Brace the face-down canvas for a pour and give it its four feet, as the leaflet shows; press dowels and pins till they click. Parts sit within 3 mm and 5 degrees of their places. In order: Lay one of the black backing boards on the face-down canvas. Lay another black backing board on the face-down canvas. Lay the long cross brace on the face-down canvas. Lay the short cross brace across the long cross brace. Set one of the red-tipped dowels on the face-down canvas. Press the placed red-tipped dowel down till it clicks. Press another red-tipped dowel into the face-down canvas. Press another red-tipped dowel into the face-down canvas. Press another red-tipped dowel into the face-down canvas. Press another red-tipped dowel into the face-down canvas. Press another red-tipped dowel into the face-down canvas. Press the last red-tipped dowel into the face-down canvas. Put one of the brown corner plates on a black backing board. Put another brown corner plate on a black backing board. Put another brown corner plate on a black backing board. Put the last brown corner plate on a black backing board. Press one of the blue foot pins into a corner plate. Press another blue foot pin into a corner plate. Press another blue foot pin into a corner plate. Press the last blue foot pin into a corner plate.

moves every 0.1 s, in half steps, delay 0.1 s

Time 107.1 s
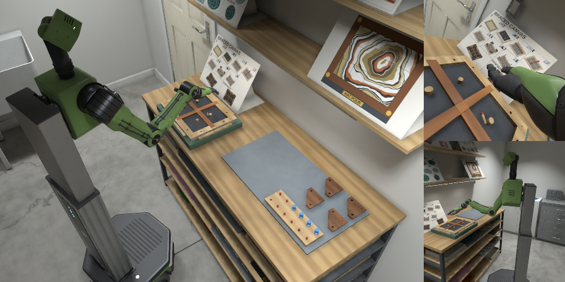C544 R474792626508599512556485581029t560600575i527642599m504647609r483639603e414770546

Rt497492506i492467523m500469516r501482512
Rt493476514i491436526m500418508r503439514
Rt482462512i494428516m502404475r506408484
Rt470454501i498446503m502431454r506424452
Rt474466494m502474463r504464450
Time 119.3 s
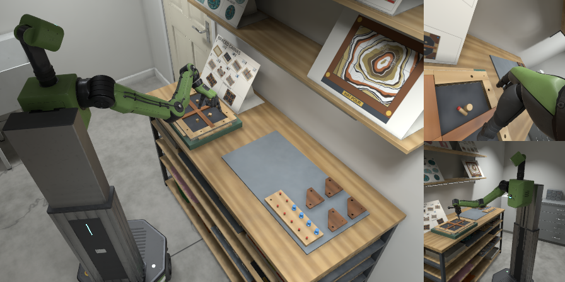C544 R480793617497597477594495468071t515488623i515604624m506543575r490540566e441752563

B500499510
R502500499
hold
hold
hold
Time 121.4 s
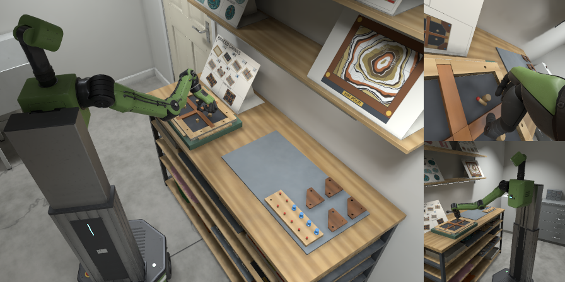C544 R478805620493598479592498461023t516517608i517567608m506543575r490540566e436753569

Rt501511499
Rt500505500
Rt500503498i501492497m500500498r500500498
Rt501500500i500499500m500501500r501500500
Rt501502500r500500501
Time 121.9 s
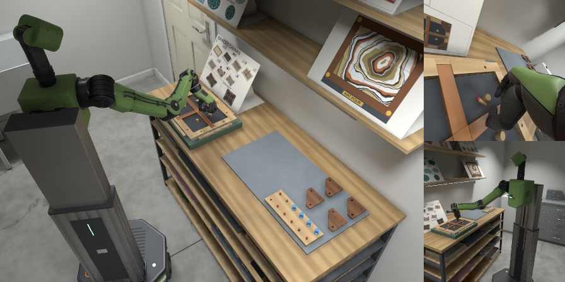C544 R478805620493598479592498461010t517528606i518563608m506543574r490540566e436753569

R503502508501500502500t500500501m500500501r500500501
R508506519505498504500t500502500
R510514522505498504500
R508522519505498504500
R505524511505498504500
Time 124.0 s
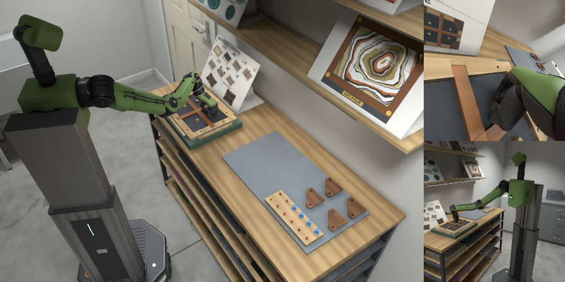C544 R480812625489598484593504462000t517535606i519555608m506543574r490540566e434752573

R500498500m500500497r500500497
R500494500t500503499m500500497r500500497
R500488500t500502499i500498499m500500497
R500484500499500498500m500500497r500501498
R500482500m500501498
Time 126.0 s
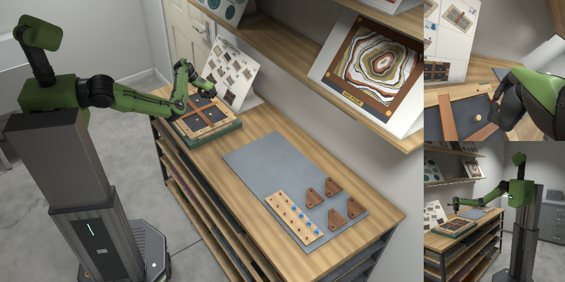C544 R482785625512599493595487471000t518535606i519554608m506544567r490541560e443750562

R548532503500466486500
R547532502498464487500
R546528500498464487500
R547524497498466487500t500503499i500497499
R547522495498466487500m500500499r500500499
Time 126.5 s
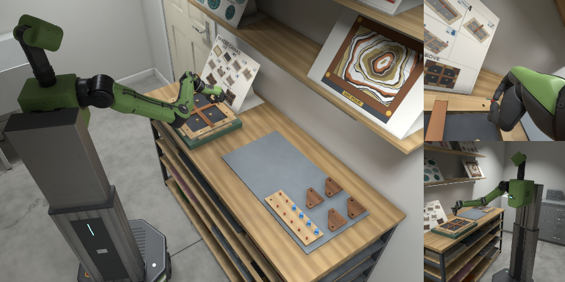C544 R496794625527596499596473506000t517535606i519554608m506544568r490541560e450748549

R546518493498466487500t501504498i501496498m500500498
R546514493499466488500r500501498
R546508490499466488500i501496498
R545502488499464488500t500503499i500497499
R546500486498464489500
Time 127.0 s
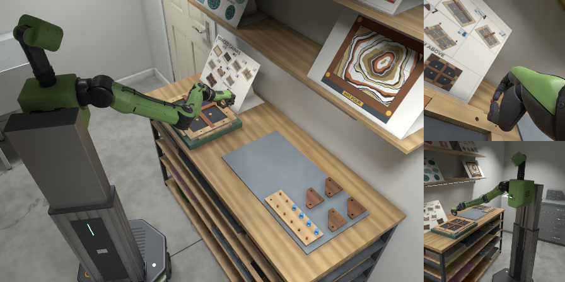C544 R508797623536593507587464534000t518535606i519554608m506544566r490542558e455742541

R545498484496464491500m500500501r500499501
R543500481493464493500
R539502476492464496500m500500502r500499502
R532514466491466501500
R526528456488466503500
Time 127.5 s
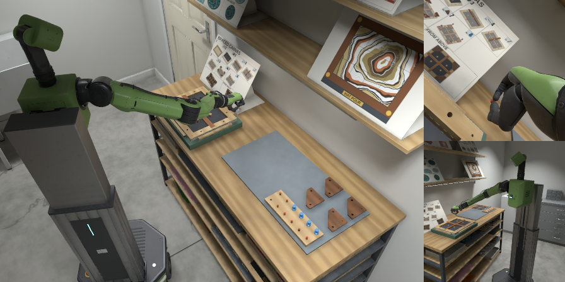C544 R522798618539591515565461565000t517535607i519554608m506544567r490541560e463727533

R522532447486468507500
R517532440486468507500
R514526435484466508500t501504498i501496498r500500499
R510520433486466507500m500500499r500501499
R507514432486468507500t501505498m500500498r500501498
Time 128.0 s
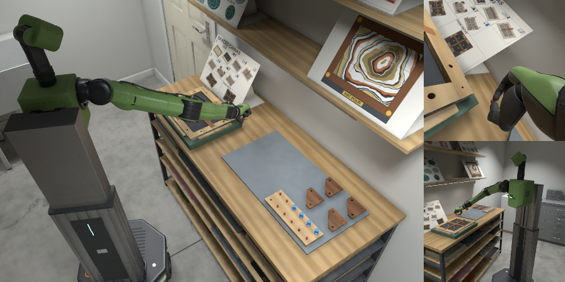C544 R526806604529595513545474585000t517535607i519554608m506544568r490541560e464724530

R505510429486468507500
R503504426486466507500t500504498m500500498
R500500422486466505500t500505498
R496500416486466505500i501495497r500500499
R491500409487466506500
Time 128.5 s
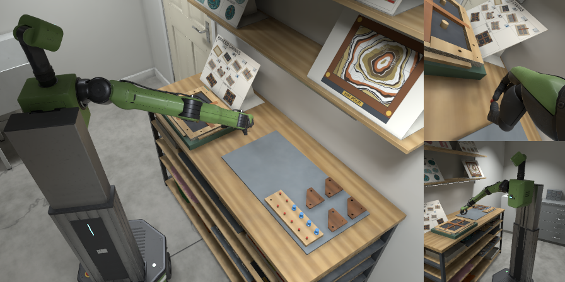C544 R527808581520598508513489599000t517536607i519554609m507544565r490542558e465721526

R487500403489466505500
R483498400491466504500
R480496403491468504500
R478496411492472503500
R484498445495482503500
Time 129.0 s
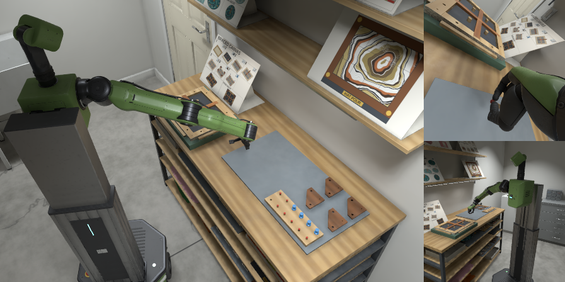C544 R524808557514599504485498599000t517536607i519554609m507544565r490542557e464722521

R493498483498494501500
Rt501504498i500496497
Rt501503499i500497498m500500501r500500501
Rm500500502r500500502
hold
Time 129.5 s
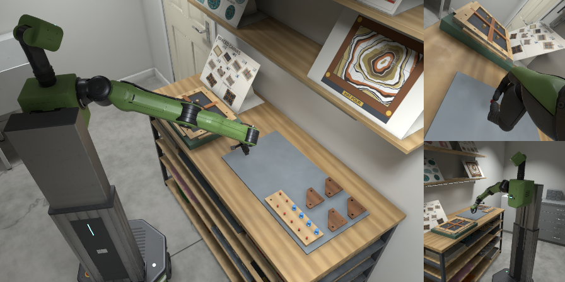C544 R522808550513599503477500597000t517536607i519554608m507544565r490542558e464723519

Rm500500502 B497500503
B487500511
B472499522
R499498496 B459499531
R500498493 B450499537
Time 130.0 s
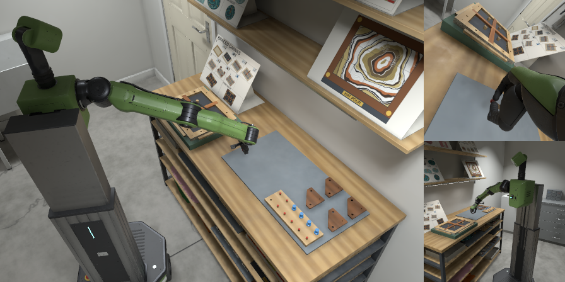C544 R521808552513599503473500596000t518536607i519554608m507544567r490542559e464722518

B444498543
B441498548
R500500504 B443498546
R499500503 B449498542
R498500501 B457498535
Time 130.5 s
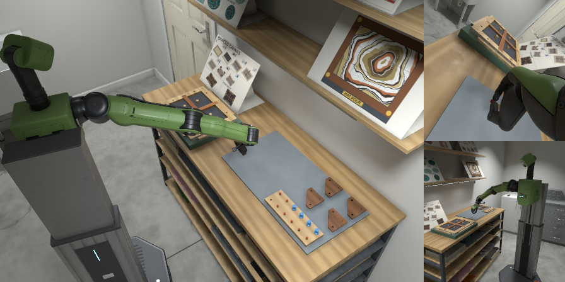C544 R516808550512599506457500590000t518536607i519554608m507544567r490542559e467722507

B469499524
R499500503 B484500511
R501500502
R499500503
hold
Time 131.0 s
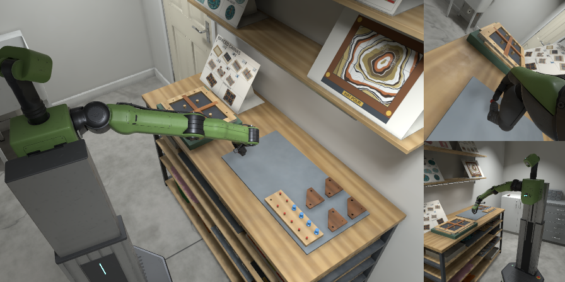C544 R515808549512599507451500587000t518536607i519554608m507544567r490542559e468722503

hold
hold
R500518500500510500500
R499536503499520498500
R499538503499522498500
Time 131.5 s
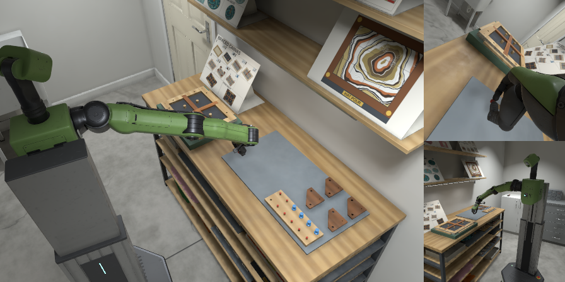C544 R515809549512599506454500589000t518536607i519554608m507544567r490542559e468723503

R500530500502520499500
R499518498502512499500
R500506500500504500500
hold
R500498500
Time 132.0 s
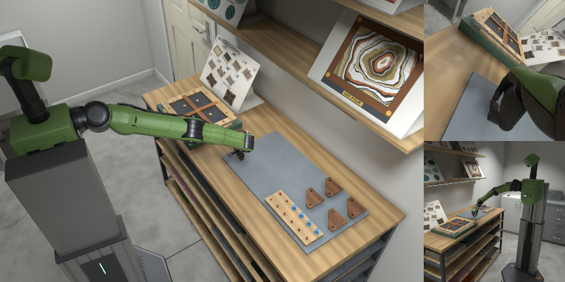C544 R515816549513599505467500594000t518536607i519554608m507544567r490542559e467726501

R499500498500500500500
R501508497500506500500
R501518496500512500500
R501518497500514500500
R500516500500512500500
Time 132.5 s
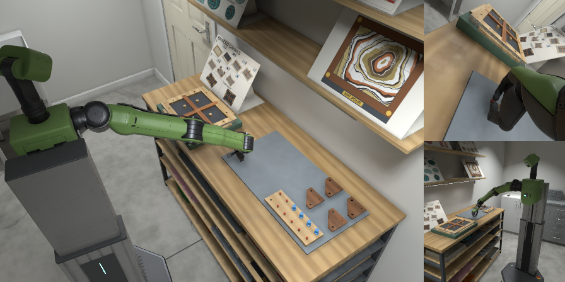C544 R515819549513599504472500596000t518536607i519554608m507544567r490542559e467727500

R500512500500510500500
R500510500500508500500
hold
hold
hold
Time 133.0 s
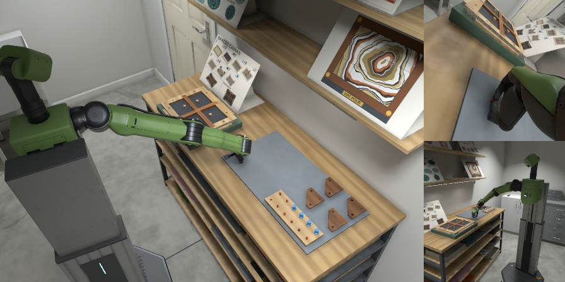C544 R515821549514599503479500598000t518536607i519554608m507544567r490542559e466728500

Rt500502499i500499499
Rt500501500i500499500
Rt500498500i500502500
Rt500497500i500503500
Rt500495502i499505500
Rt500494500i499508500m500500502r500499502
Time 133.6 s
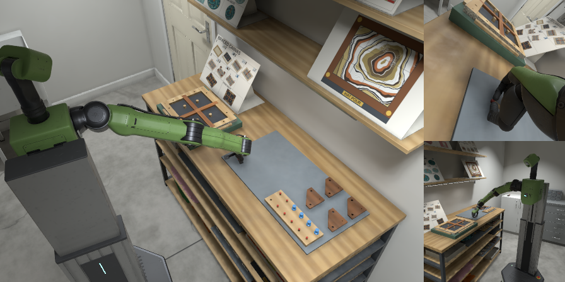C544 R515821549514599503479500598001t518534607i519556608m507544568r490542559e466728500

Rt500497500m500499503r500499504
Rt500499499m500500505r500499505
Rm500500504r500499504
Rm500500503
R500494500r500500502
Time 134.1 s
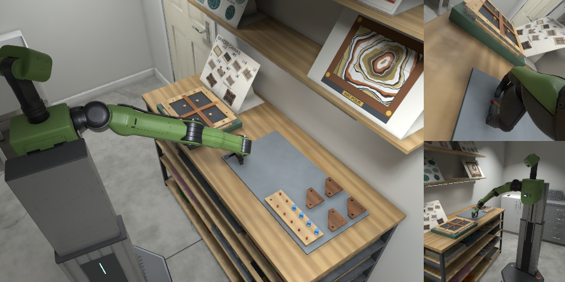C544 R515821549514599503479500598008t518530607i518563608m507544573r490540565e466728500

R500486500497500505500r500500501
R500478500496500508500m500500501
R500476500496498508500
R500476500496498508500
R500476500498498507500
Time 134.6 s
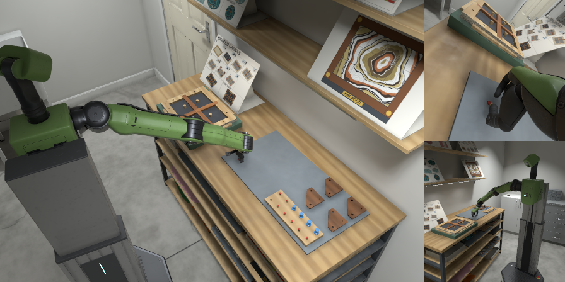C544 R515817549509600501478501598008t518530607i518564608m507543574r490540566e468725501

R502482499497500505500
R500492500499500503500
R498498501
hold
hold
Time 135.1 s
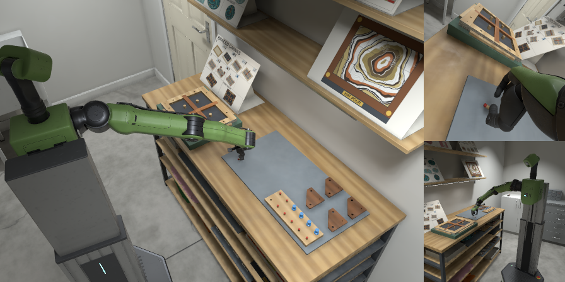C544 R515814549505600500478502597008t518530607i518564608m507543574r490540566e468724502

R506472511499506509500
R510448524499514517500
R511460539502522512500
R514488548506530504500
R515498552507536502500
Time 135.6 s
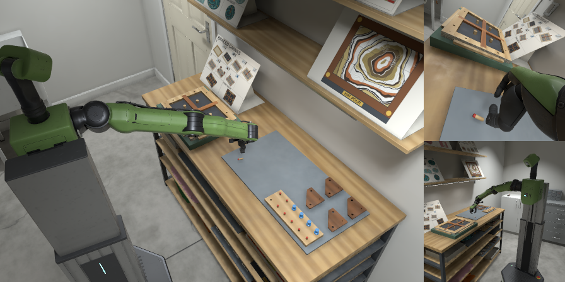C544 R517806555497600500490499600008t518530607i518564608m507543574r490540566e468722505

R516500549509536501500
R516500549511536501500
R516500547511536501500
R515500546511536501500
R514500544511536503500
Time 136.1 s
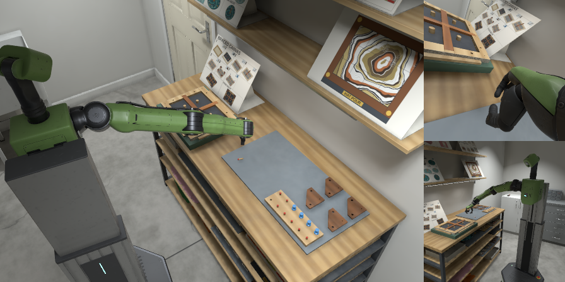C544 R522806570497599511528490595008t518530607i518564608m507543574r490540566e467723509

R511500541513534502500
R513502538513534500500
R512502536513534500500
R509500535513534502500
R508500531513534502500
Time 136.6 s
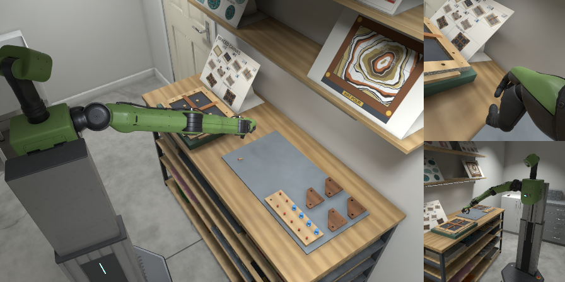C544 R525806581501597523557480579008t518530607i518564608m507543574r490540566e466725511

R508502529513534500500
R505500528515534499500
R502500527515534499500
R501500523515534499500
R500500519515534499500
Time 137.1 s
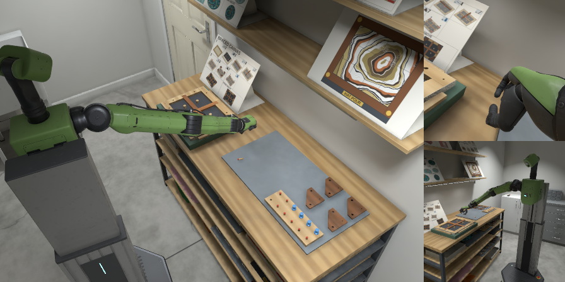C544 R527806589510593534580472553008t518530607i518564608m507543574r490540566e465728512

R497500516515534499500
R494500515515532501500
R494500513515532501500
R490500509513534500500
R487500506513534500500
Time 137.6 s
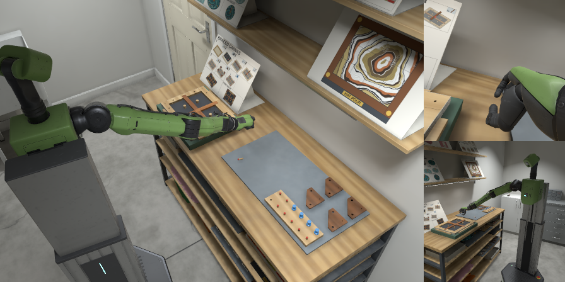C544 R527806592521589541591467525008t518530607i518564608m507543574r490540566e463732513

R485498505513534500500
R484498503513534500500
R484494503513534500500
R482492502511534501500
R479490501511534501500
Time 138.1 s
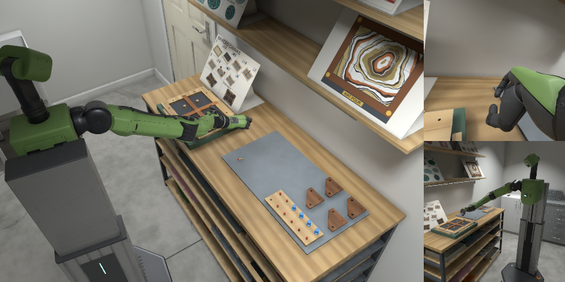C544 R523805594534584542594467490008t518530607i518564608m507543574r490540566e459737516

R475488502513536502500
R471486501511536503500
R464482506511534503500
R457480510512534504500
R453480509513534506500
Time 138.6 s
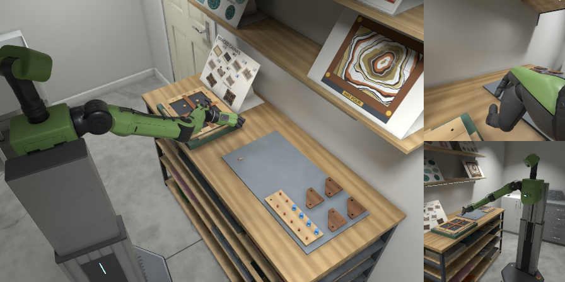C544 R514801595547580538584473453008t518530607i518564608m507543574r490540566e454743522

R450480508513534506500
R449484504511534507500
R447490499511534507500
R444490497511534507500
R441490499511534507500
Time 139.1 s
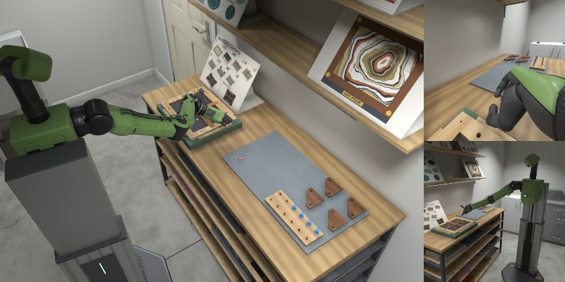C544 R502797595553579531567484428008t518530607i518564608m507543574r490540566e448746528

R438490497509534508500
R440488497509534508500
R438486497508534506500
R438486497508532506500
R460490499503520503500
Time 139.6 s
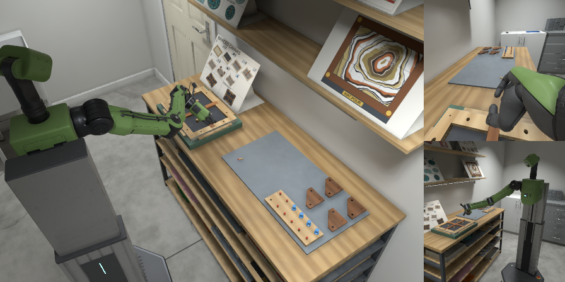C544 R483794595556580520539496408008t518530607i518564608m507543574r490540566e439749537

R487496500501508502500
hold
hold
B501500499
B505500497
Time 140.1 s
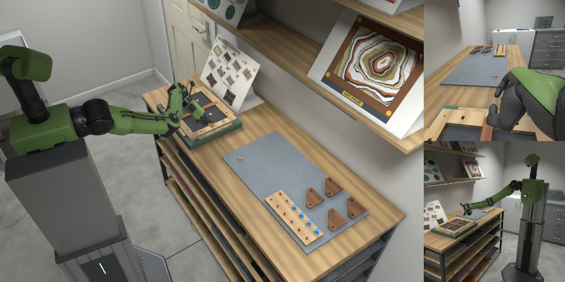C544 R481793594556581518535496407008t518530607i518564608m507543574r490540566e438749538

R498498501 B512500494
B521500490
B530500485
B539499480
B546499477
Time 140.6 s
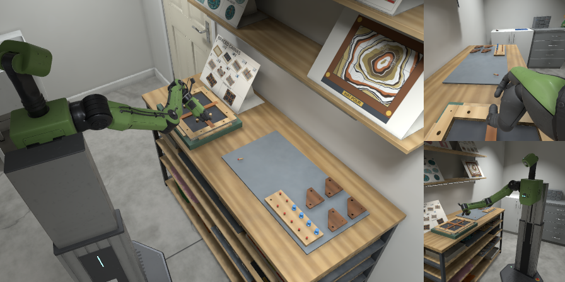C544 R482793602557581516532496405008t518530607i518564608m507543574r490540566e436749547

R500502500 B552499476
B558498474
B562498472
R501500502 B566498472
B568498471
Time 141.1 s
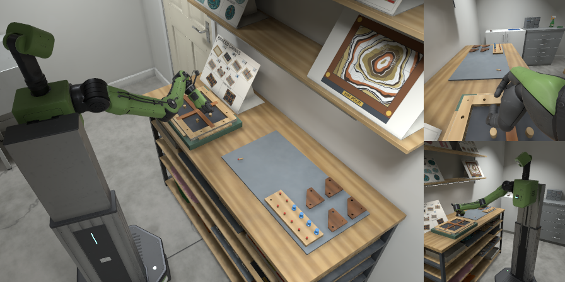C544 R484793617558581511523496403008t518530607i518564608m507543574r490540566e434749564

B569498470
B569498470
B568498471
B565498473
B561498474
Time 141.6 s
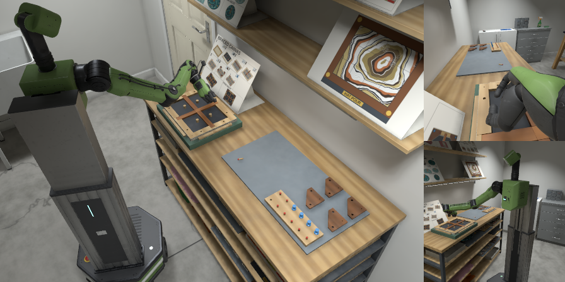C544 R490793639559581503511496401008t518530607i518564608m507543574r490540566e434749595

B556498476
B551499479
B544499483
B536499485
R499498498 B528499488
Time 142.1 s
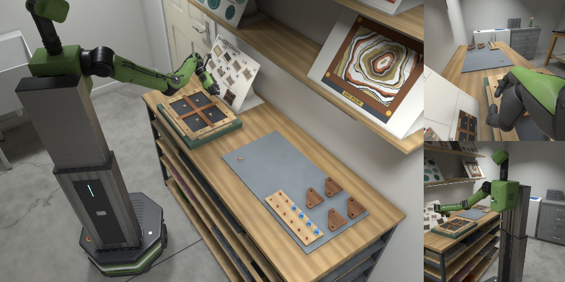C544 R496793652559581498503496400008t518530607i518564608m507543574r490540566e436749613

B520499492
B511499496
B502499497
B494500488
B488500472
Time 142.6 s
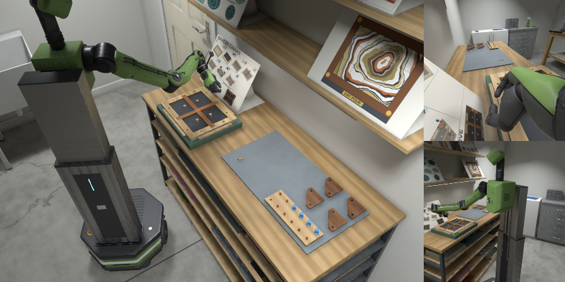C544 R497793653559581497500496400008t518530607i518564608m507543574r490540566e437749615

R502500493 B482500455
B476501443
R502500496 B472501433
R500498494 B471502429
B471502427
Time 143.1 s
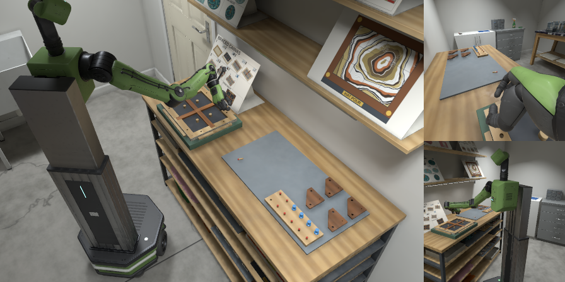C544 R509794609557581486482496402008t518530607i518564608m507543574r490540566e442749588

B471502431
B474501438
B478501447
R498500503 B483501459
B489500474
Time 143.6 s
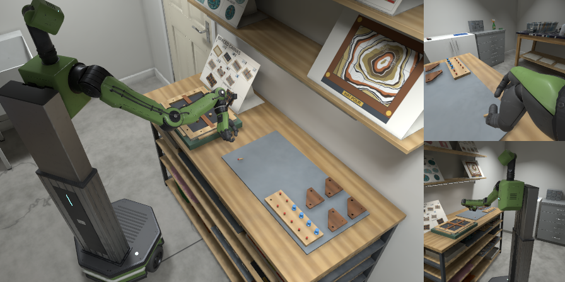C544 R511793553553581473460496409008t518530607i518564608m507543574r490540566e441749547

R499498506
hold
R499500506
hold
hold
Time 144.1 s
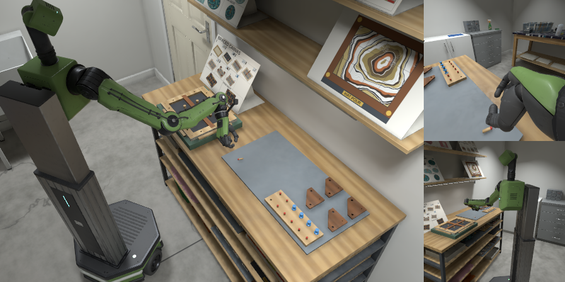C544 R510793547552581472457496410008t518530607i518564608m507543574r490540566e439749539

hold
hold
R502502501500498500500
R506512496499486497500
R510522489498474495500
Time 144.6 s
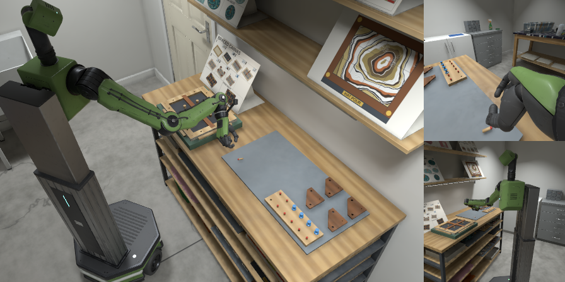C544 R511794547554580474461496408008t518530607i518564608m507543574r490540566e439750538

R510526489498470495500
R508526493497468496500
R504528497497468496500
R500528500498468499500
R497526501498468499500
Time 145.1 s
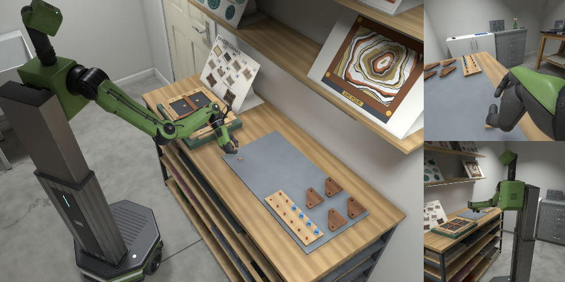C544 R513802545562578489490494401008t518530607i518564608m507543574r490540566e435752526

R494526504498468499500
R488528506499468502500
R486532507500470504500
R489538504502478505500
R494540504504488506500
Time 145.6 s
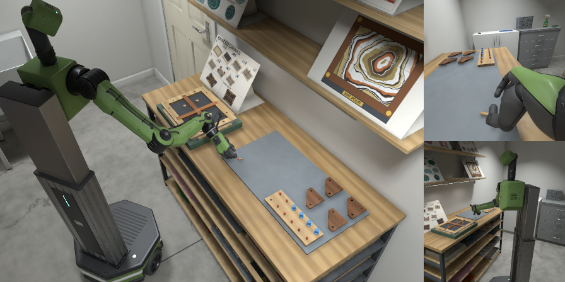C544 R510810547561579506517494402008t518530607i518564608m507543574r490540566e431752516

R496528503503494504500
R499510502502498501500
hold
hold
R513502502
R525508503501502503500
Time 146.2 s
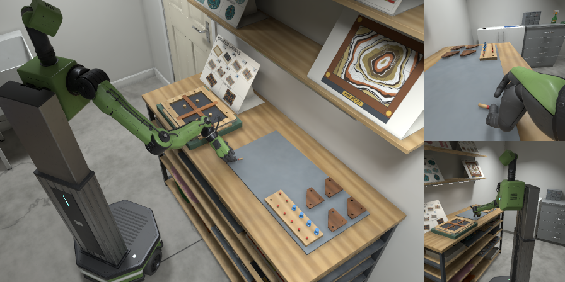C544 R510814547559580509520496402008t518530607i518564608m507543574r490540566e430753517

R525516503503502504500
R519522502505500504500
R509522500
R503520499504500502500
R500516500504500502500
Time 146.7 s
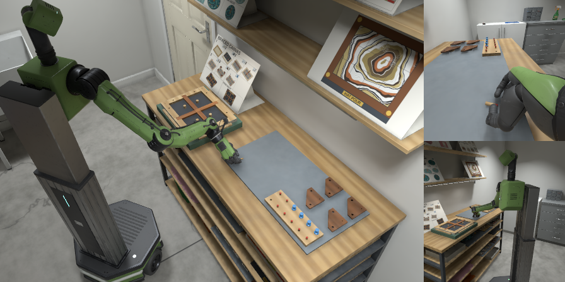C544 R515819548556582511520500402008t518530607i518564608m507543574r490540566e431755522

R499510502
hold
R500502500
hold
hold
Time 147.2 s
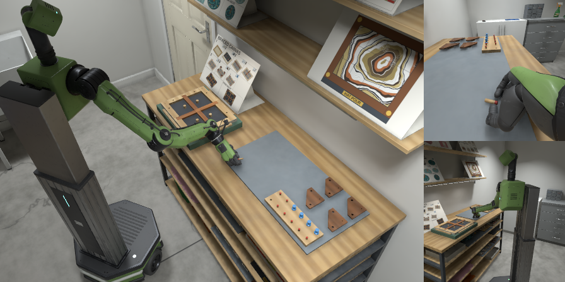C544 R515821548556582512520501402008t518530607i518564608m507543574r490540566e430756523

Rt500504500i500496500
Rt500505500i500495500
Ri501495500
Ri501495500
Rt500501500i501495500
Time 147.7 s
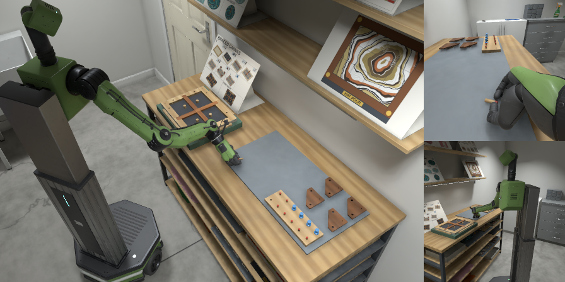C544 R515821548556582512519501402001t518535607i518559608m507543574r490540566e430756524

Rt500501500i500495500
Rt500502500i500495500
Rt500503500i500499500
Rt500500499i500498499
Rt500502498i501496497m500500497r500500498
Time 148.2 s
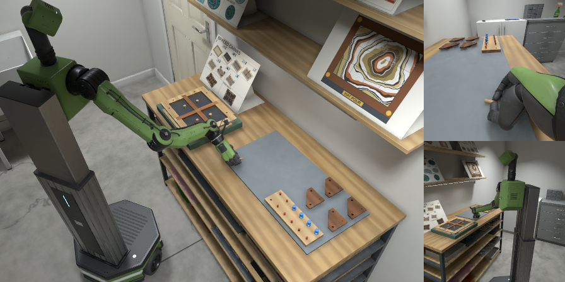C544 R515821548556582512519501402000t518536607i519554609m507543574r490540566e430756524

Rr500500497
R500498500t501504498i501495497m500500497
R499494502m500500497r500500497
R500486500498500499500i501496498m500500497r500500497
R498482499497500496500t500503499i501497499m500500497
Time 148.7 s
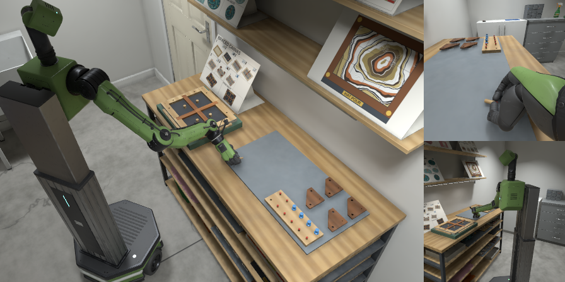C544 R515820548556582511520500402000t518536606i519553608m507543569r490540562e431755523

R498480499497500496500r500501498
R500482500m500501499
R500488500i500497498
R500496500
R500500500500500500500
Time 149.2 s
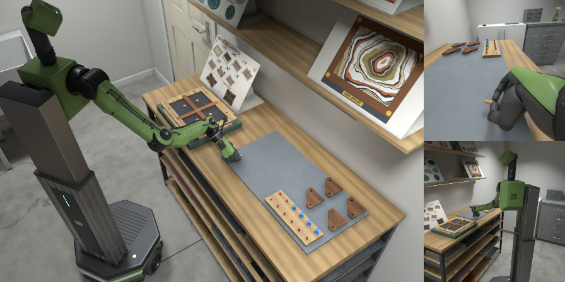C544 R515816548557581510520498402000t518536607i519553609m507544568r490541560e431754521

hold
R500498500
R500488500498500499500
R500476500497500496500
R499462502495500496500
